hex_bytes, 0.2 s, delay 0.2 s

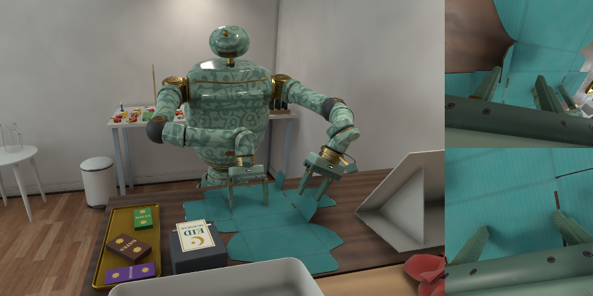R 88 501 850, 8 91 -40, -98 0 -21, 107. L 267 440 797, -41 91 -10, -89 -42 -18, 58. Base. Camera 518, 0 34 94, 100 0 0

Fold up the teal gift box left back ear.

8008008008008008000707F983680E7AA806800798800800800
